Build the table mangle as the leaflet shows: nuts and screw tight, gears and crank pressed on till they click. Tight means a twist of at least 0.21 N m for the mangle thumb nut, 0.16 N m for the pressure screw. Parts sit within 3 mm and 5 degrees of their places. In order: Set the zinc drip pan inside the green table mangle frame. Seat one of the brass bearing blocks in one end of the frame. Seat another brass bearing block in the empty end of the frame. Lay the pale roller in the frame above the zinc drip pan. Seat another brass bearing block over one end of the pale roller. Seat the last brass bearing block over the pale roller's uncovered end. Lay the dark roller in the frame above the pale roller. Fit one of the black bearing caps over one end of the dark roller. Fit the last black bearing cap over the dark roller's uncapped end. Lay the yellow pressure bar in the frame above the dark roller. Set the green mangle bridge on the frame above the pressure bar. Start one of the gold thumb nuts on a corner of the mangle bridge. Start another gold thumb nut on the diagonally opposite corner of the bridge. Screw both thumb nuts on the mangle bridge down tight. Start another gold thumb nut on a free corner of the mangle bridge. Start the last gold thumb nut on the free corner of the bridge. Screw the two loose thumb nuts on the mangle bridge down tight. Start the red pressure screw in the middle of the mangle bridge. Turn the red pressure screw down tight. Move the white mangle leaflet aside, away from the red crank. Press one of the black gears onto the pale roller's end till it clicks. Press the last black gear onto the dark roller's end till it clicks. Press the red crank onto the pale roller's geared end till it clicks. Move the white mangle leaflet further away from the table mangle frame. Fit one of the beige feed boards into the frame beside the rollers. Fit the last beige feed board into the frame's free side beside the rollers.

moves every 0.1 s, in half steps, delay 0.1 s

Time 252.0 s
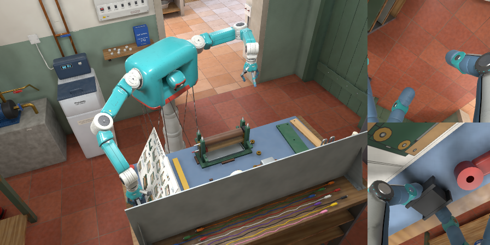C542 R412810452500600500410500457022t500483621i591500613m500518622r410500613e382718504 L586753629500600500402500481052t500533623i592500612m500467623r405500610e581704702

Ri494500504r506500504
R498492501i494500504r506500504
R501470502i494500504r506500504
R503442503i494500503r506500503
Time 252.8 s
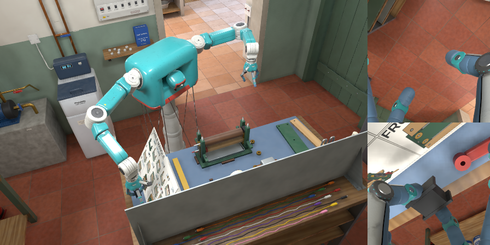C542 R416790455500600500410500457022t500483621i579500620m500518622r421500620e377708506 L586753629500600500402500481052t500533623i592500612m500467623r405500610e581704702

R533384527500502500500
R531384527500502500500e489450512
R531384527
R533386527500502500500
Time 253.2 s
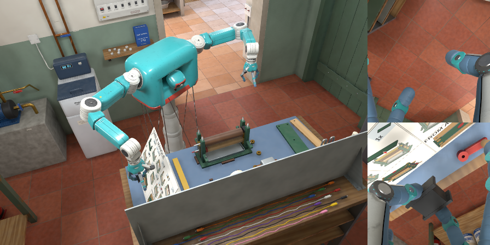C542 R423766460500600500409500459022t500483621i576500622m500518622r424500622e374696508 L586753629500600500402500481052t500533623i592500612m500467623r405500610e581704702

R535388528
R538390531500502500500
R550402540501504502500
R565420552
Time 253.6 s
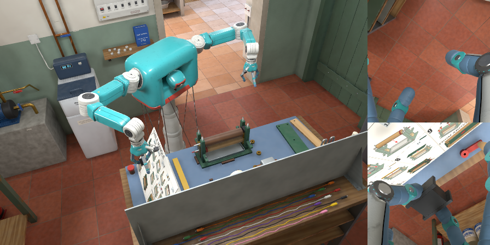C542 R432743467500600499408500460022t500483621i576500622m500518622r424500622e374690510 L586753629500600500402500481052t500533623i592500612m500467623r405500610e581704702

R579452563500504500500
R588482571500504500500
R591508572500504500500e555498481
R588522571500504500500
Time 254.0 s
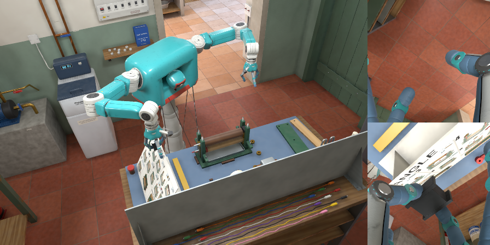C542 R450735480500600500407500463022t500483621i576500622m500518622r424500622e382688507 L586753629500600500402500481052t500533623i592500612m500467623r405500610e581704702

R588528571500504500500
R588530571500504500500
R589530573499506498500
R589532573
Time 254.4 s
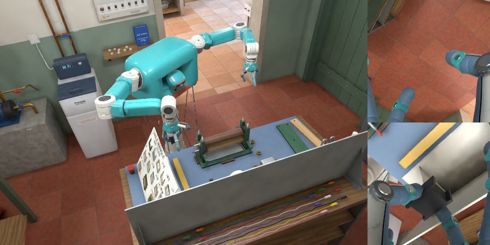C542 R469742495500600500406500466022t500483621i576500622m500518622r424500622e397690502 L586753629500600500402500481052t500533623i592500612m500467623r405500610e581704702

R588530571499504498500
R588530569500504500500
R586528570500504500500
R580528565499504498500e589510513
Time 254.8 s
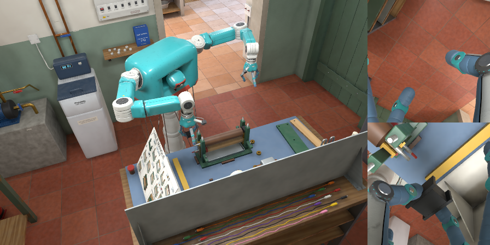C542 R489749510500600500405500469022t500483621i576500622m500518622r424500622e416694501 L586753629500600500402500481052t500533623i592500612m500467623r405500610e581704702

R563520552499504498500e569506514
R543512538
R522506520
hold
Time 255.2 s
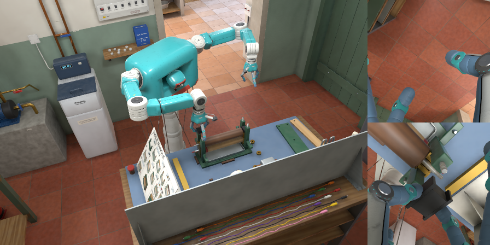C542 R502754520500600500404500471022t500483621i576500622m500518622r424500622e432696504 L586753629500600500402500481052t500533623i592500612m500467623r405500610e581704702

hold
hold
hold
R498518501503502501500
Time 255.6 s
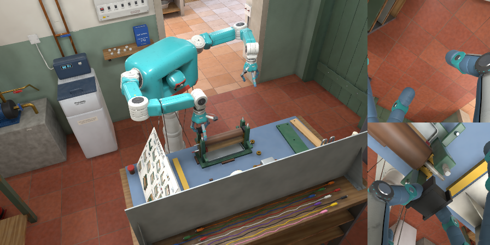C542 R502754520500600500404500471022t500483621i576500622m500518622r424500622e433696504 L586753629500600500402500481052t500533623i592500612m500467623r405500610e581704702

R499538498506504500500
R499538498
R499526498504502499500
R498520501
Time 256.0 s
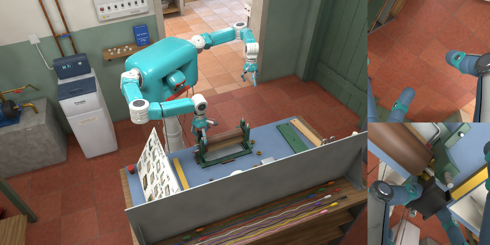C542 R502761520500600503404501473022t500483621i576500622m500518622r424500622e433700504 L586753629500600500402500481052t500533623i592500612m500467623r405500610e581704702

R499520503500500500500
R499526503
R498534501
R498542505
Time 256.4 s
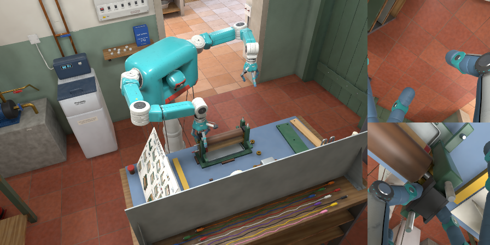C542 R502766519500600503404501473022t500483621i576500622m500519621r424500622e433703503 L586753629500600500402500481052t500533623i592500612m500467623r405500610e581704702

R498548505
R501524502
R499504503i499500500m500459464
hold
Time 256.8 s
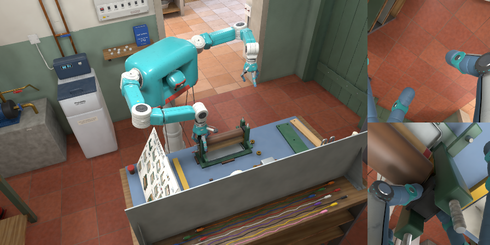C542 R502773520500600503404501473022t500483621i576500622m500519622r424500622e434707504 L586753629500600500402500481052t500533623i592500612m500467623r405500610e581704702

hold
R500498500500500500500
hold
hold
hold
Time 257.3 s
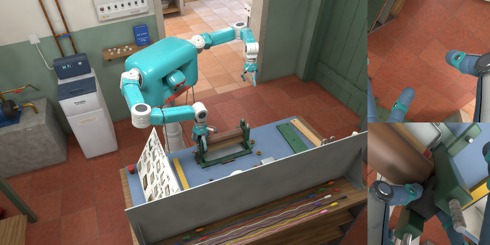C542 R502773520500600503404501473022t500483621i575500622m500519622r424500622e433707504 L586753629500600500402500481052t500533623i592500612m500467623r405500610e581704702

Rt500525483m500463471
Rt500511494m500482491
Rt500499500m500500501
Rt500498500m500501500
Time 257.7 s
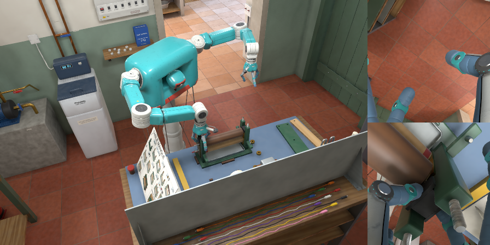C542 R502773520500600503404501473023t500483621i575500622m500519622r424500622e434707504 L586753629500600500402500481052t500533623i592500612m500467623r405500610e581704702

Rt500497500m500502499
Rt500496500m500502499
Rt500491502i509500496m500506500r492500496
Rt500489503i512500494r488500493
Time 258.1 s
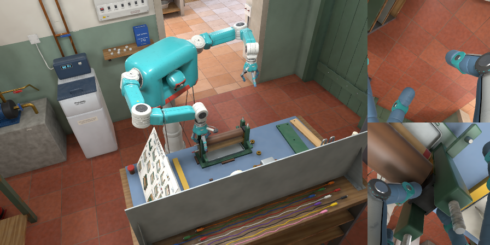C542 R502773519500600503404501473029t500480620i575500622m500522622r424500622e434707504 L586753629500600500402500481052t500533623i592500612m500467623r405500610e581704702

Rt500488503i512500493m500506501r485500490
Rt500488503i511500493r487500491
Rt500489502i510500493r490500493
Rt500491502i508500493r494500495
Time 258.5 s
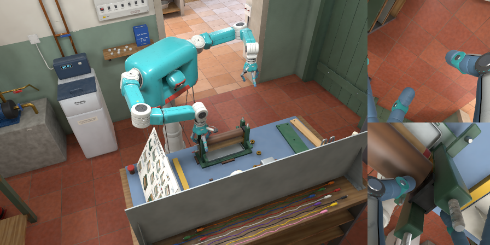C542 R502773519501600503404502473044t500471622i589500614m500528623r408500612e433707503 L586753629500600500402500481052t500533623i592500612m500467623r405500610e581704702

Rt500492502
Ri503500497r499500499
Rt500495501r497500497
Rt500496501i503500497r497500497 Li503500497
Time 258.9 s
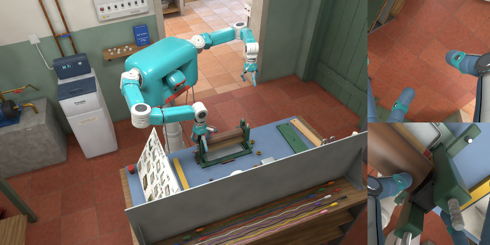C542 R502773519501600503404502473048t500467623i593500611m500529623r407500611e433707503 L586753629500600500402500481052t500533623i592500612m500467623r405500610e581704702

Ri503500497r497500497 Lt500504501i501500499m500496501r501500500
Rt500497501 Lt500516504i495500504m500484503r507500506
Rt500498501 Lt500529503i487500508m500470502r516500510
Lt500533499i483500509m500465499r519500511
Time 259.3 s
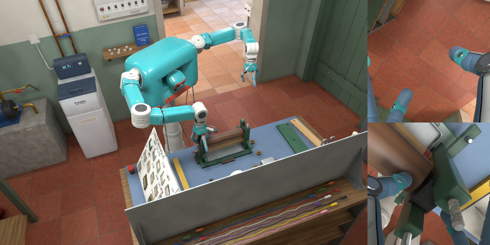C542 R502773519501600503404502473048t500467623i593500612m500529623r407500611e433707503 L586753629500600500402500481070t500542626i589500615m500459626r409500613e581704702

Rt500499501 Li485500507m500473497r516500508
Lt500514497
Rt500499501 Lt500506498
Rt500500501
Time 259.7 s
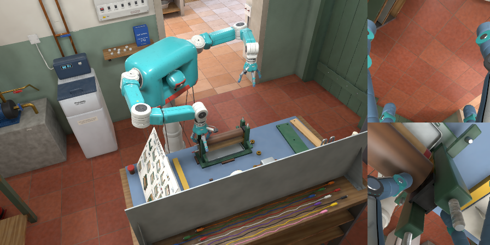C542 R502773519501600503404502473047t500468623i593500612m500529623r407500611e433707503 L586753629500600500402500481126t500571624i573500623m500428624r427500623e581704702

R496500501 L499496503t500498499i496500500m500502499r503500500
R496482501501500502500 L490482514500502500500t500489500i488500501m500511500r511500501
R496454501 L478464529500506500500t500487500i487500500m500511500r512500500
R487420498499506503500t500503499 L466444548500510500500t500489500i488500500m500511500r511500500
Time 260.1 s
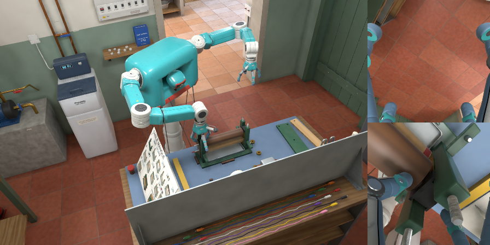C542 R502771519501600504404502473047t500468624i593500612m500529623r407500611e433706503 L585751631500600500402500482119t500566623i565500624m500434624r434500624e580703703

R473400495499516503500 L458432561500510500500t500493499i489500499m500510499r510500499
R445404483498534501500 L462436556500510500500t500495500i489500500m500510500r511500500
R419418469496552501500 L470452540500508500500t500496500i488500500m500511500r511500500
R406428461497560503500 L482472521t500495500i488500500m500512500r512500500
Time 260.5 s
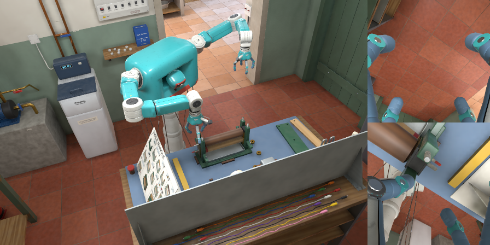C542 R494751517500600503400501491045t500470623i593500612m500529623r407500611e426696502 L578738642500600499401500489096t500556623i552500623m500446623r447500623e574693713

R404430462497562503500 L493488509t500493500i488500500m500511500r512500500
R407432465496560501500 Lt500492500i495500500m500511500r511500500
R410434468496558501500 Lt500491500i495500500m500505500r505500500
R425444473498548501500 Lt500491500i497500500m500505500r504500500
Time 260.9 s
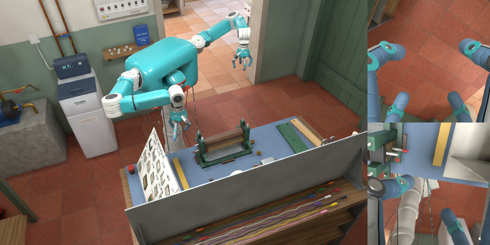C542 R474737509500600500407500536045t500470623i593500612m500529623r407500611e405688502 L576736644500600500400500490076t500548623i541500623m500459623r459500623e572691716

R444458479498536501500 Lt500491500i497500500
R469476490499520503500 Lt500498500i494500499m500507499r507500499
R490490497 Lt500499500i499500500m500502500r501500500
Lt500497499i495500499m500505499r505500499
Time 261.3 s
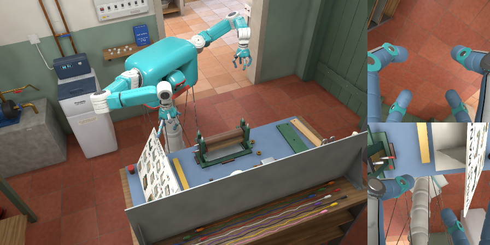C542 R463730505500600500417500556045t500471623i593500612m500529623r407500611e393684505 L576736644500600500401500490063t500540623i537500623m500464623r464500623e572691716

R500498500500500500500 Lt500497500i501500500m500498500r498500500
hold
B500500498
B500500494
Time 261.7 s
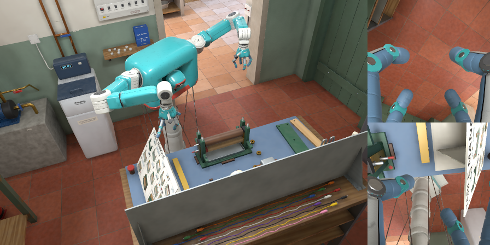C542 R464729505499600500417500556045t500471623i593500612m500529623r407500611e393684505 L576736644500600500401500490061t500538623i536500623m500463623r463500623e572691716

B500500488
B500500481
B499499475
R495498504 L498496501 B499498471
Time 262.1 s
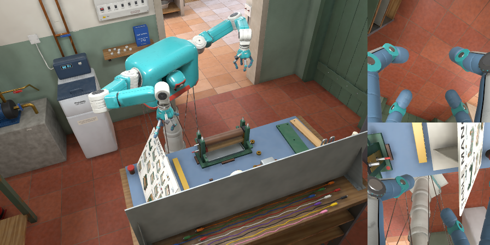C542 R460730505499600500419500559045t500471623i593500612m500529623r407500611e390684507 L577736640500600500400500494062t500538623i537500623m500463623r463500623e574691713

B499498467
B500497462
B500496457
R499498498 B499495453
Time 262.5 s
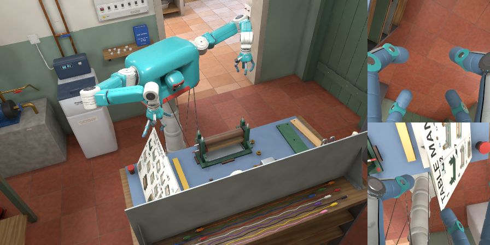C542 R446730506499600500426500567045t500471623i593500612m500529623r407500611e379684514 L577736627500600500400500504062t500538623i537500623m500463623r463500623e582691702

L498498501 B499494450
B499492444
B498491441
R497498499 B497489437
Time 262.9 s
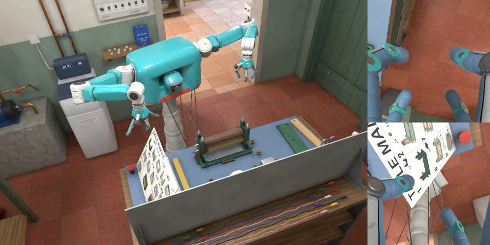C542 R428730508499600500437500578045t500471623i593500612m500529623r407500611e363684526 L576736609500600500402500519062t500538623i537500623m500463623r463500623e591691682

L500498500500502500500 B497487434
B497485431
B497483428
B496482425
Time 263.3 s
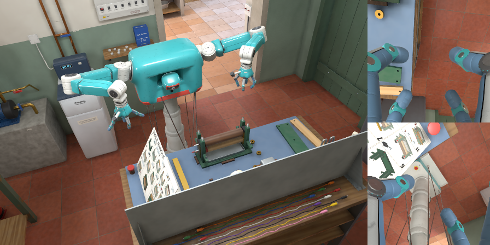C542 R405730516499600500454500589045t500471623i593500612m500529623r407500611e345684546 L570736585500600500408500539062t500538623i537500623m500463623r463500623e600691655

B496480423
B497477419
R498498501 B498475415
L497498497 B499473415
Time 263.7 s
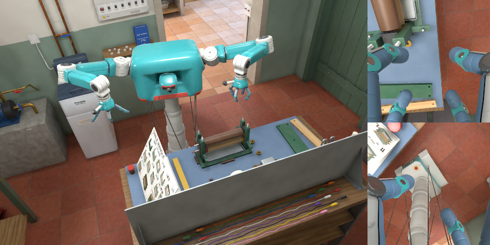C542 R381729531499600500475500597045t500471623i593500612m500529623r407500611e330684573 L558736561500600500419500559062t500538623i537500623m500463623r463500623e602691622

B500471413
B501469412
B503466413
B504464414
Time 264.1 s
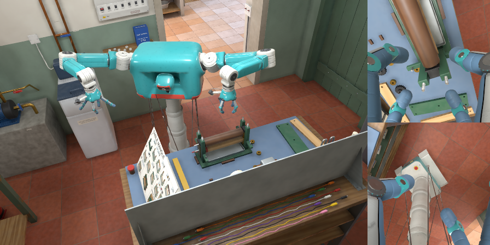C542 R359729554499600500500500600045t500470623i593500612m500529623r407500611e320684607 L537736537500600500437500577062t500538623i537500623m500463623r463500623e596691586

B505463423
B504460435
B504457437
B503455435
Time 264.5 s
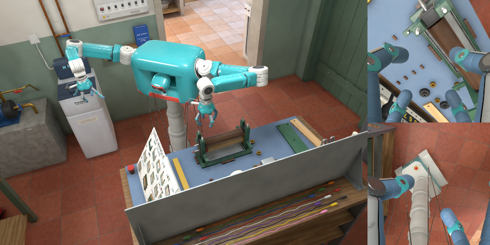C542 R342729581500600500528500596045t500471623i593500612m500529623r407500611e319684645 L508736516500600500460500592062t500538623i537500623m500463623r463500623e578691546

L496498501 B502453434
B502451435
B502449438
B501446444
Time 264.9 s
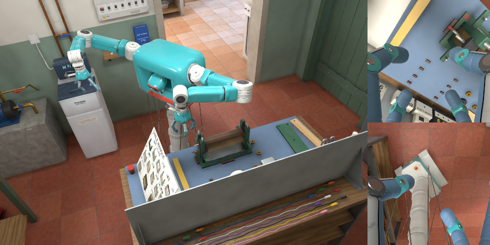C542 R333729609500600500551500586045t500471623i593500612m500529623r407500611e327684675 L478736504500600500484500599062t500538623i537500623m500463623r463500623e553691516

B501445446
B501442448
B500440452
R497498499 L500498500 B499438455
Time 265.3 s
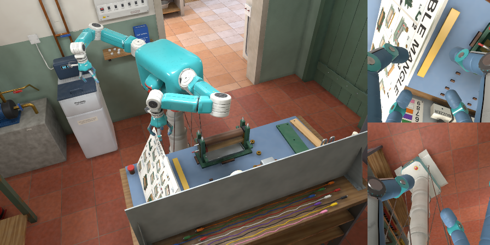C542 R331730633500600501568500573045t500471623i593500612m500529623r407500611e339684700 L450736500500600500506500600062t500538623i537500623m500463623r463500623e525691495

B499436459
B499434464
B499433468
B498431472
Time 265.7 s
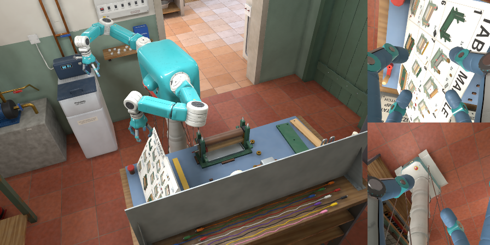C542 R332729653500600501580500560045t500471623i593500612m500529623r407500611e353684718 L426736501500600500524500597062t500538623i537500623m500463623r463500623e499691482

B498429476
L503498501 B497428481
B497426486
B496426485
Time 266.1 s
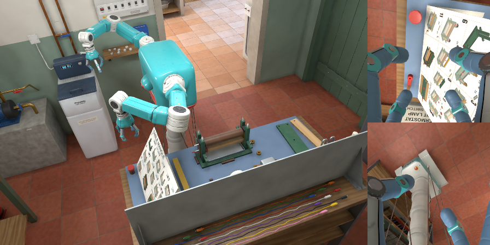C542 R334730664500600500586500551045t500471623i593500612m500529623r407500611e364684728 L412736503500600500534500594062t500538623i537500623m500463623r463500623e479691476

B496425488
B496423495
R504498499 L504496499500498500500 B496424488
B495425474
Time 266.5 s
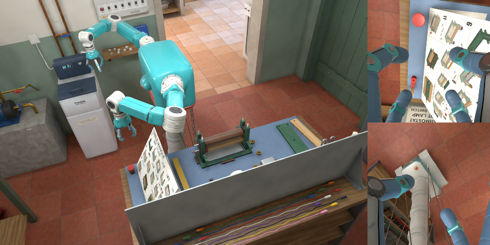C542 R334730665500600501587499550045t500471623i593500612m500529623r407500611e366684729 L410736503500600500535500594062t500538623i537500623m500463623r463500623e476691475

hold
B492425480
B482424492
L508498499 B468425487
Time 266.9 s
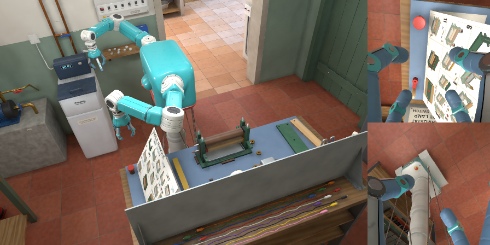C542 R336730668501600501588499548045t500471623i593500612m500529623r407500611e370684732 L409736505501600500536500593062t500537623i537500623m500463623r463500623e474691475

B456428477
B447429476
B441430476
B439431476
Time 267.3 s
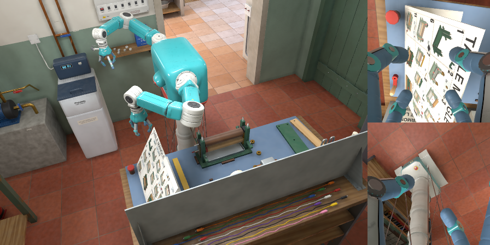C542 R357730674500600501587500549045t500471623i593500612m500529623r407500611e385684736 L431736512500600500535500594062t500537623i537500623m500463623r463500623e494691482

B439432476
B443433476
B450434476
B460434476
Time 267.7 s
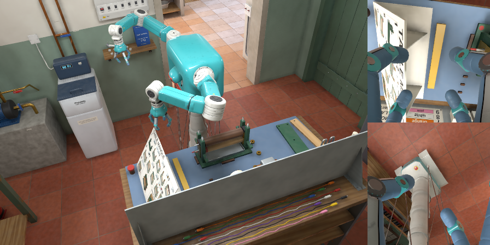C542 R381729682500600500587500549045t500471623i593500612m500529623r407500611e409684744 L455736520500600500535500594062t500537623i537500623m500463623r463500623e518691490

B473435476
L495500498 B487435476
hold
hold
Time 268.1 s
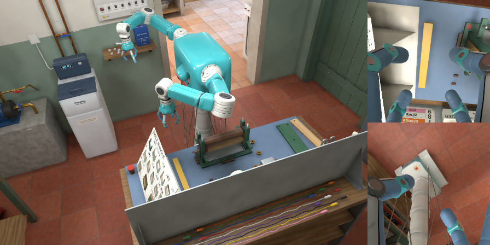C542 R390729687500600501588500547045t500471623i593500612m500529623r407500611e421684748 L461736523499600500537500593062t500537623i537500623m500463623r463500623e528691493

hold
R503496497
hold
L506496500
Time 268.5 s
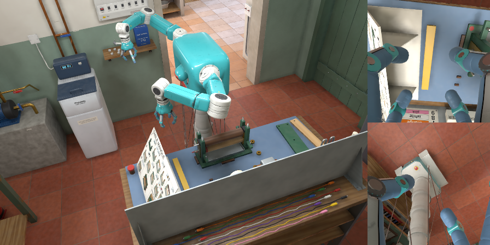C542 R388730685500600501587500549045t500471623i593500612m500529623r407500611e422684750 L462736523500600500536500593062t500537623i537500623m500463623r463500623e525691493

hold
hold
R498500501
L502502495 B499500504
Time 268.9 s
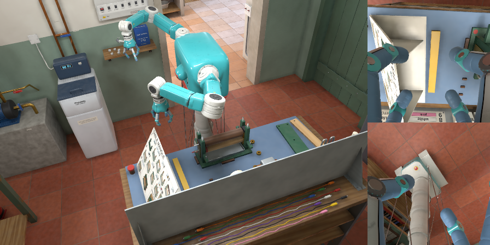C542 R392730695500600500591500542045t500471623i593500612m500529623r407500611e428684754 L453736527500600500543500590062t500537623i537500623m500463623r463500623e518691493

R504494494 L515516482
R508492510 L521536476501502502500
R499498496500498500500 L527560450
L529582431
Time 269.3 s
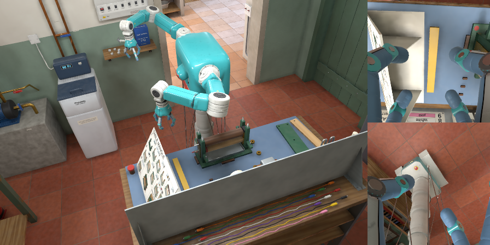C542 R393729694500600500590500543045t500471623i593500612m500529623r407500611e429684754 L458741522499600500542500591062t500537623i537500623m500463623r462500623e522690493

R496498495 L532588427500502500500
R507496508 L534588433498504501500
R508496510 L534588433498504501500
R503498503 L530590428500504500500
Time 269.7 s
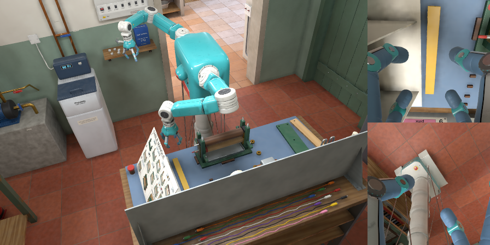C542 R392729693500600501590500543045t500471623i593500612m500529623r407500611e427684753 L465761506500600500543500590062t500537623i537500623m500463623r462500623e533687495

R500500500500502500500 L528590429500504500500
R501498502 L530584434
L526566448498502501500
L520546461
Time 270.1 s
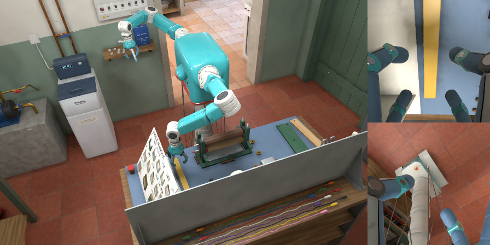C542 R392730693500600501590500543045t500471623i593500612m500529623r407500611e428684754 L471780492500600500545500589062t500537623i537500623m500463623r462500623e534690495

L509524478
L504508492
hold
hold
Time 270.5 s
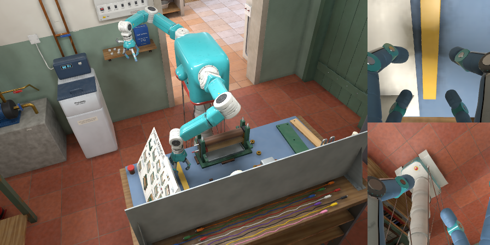C542 R392730693500600501590500543045t500471623i593500612m500529623r407500611e428684754 L473786487500600500546500589062t500537623i537500623m500463623r462500623e534692494

hold
hold
hold
L499496503
L498498501
